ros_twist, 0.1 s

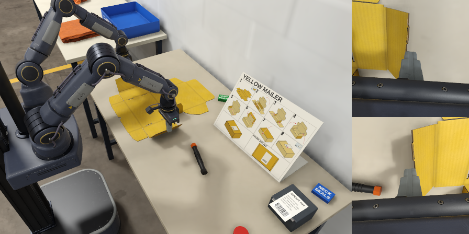R 542 -255 76, 0 -1 -100, -2 100 -1, 0. L 532 274 76, 0 1 -100, -2 100 1, 0. Base. Camera 132 -1071 972, 36 65 -67, 88 -48 0

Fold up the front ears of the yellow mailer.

right_twist: {linear: {x: -0.086, y: -0.114, z: 0.031}, angular: {x: 0.00, y: 0.00, z: 0.00}}
right_gripper: {position: 0.000}
left_twist: {linear: {x: -0.096, y: 0.109, z: 0.028}, angular: {x: 0.00, y: 0.00, z: 0.00}}
left_gripper: {position: 0.000}
cmd_vel: {linear: {x: 0.000, y: 0.000}, angular: {z: 0.00}}
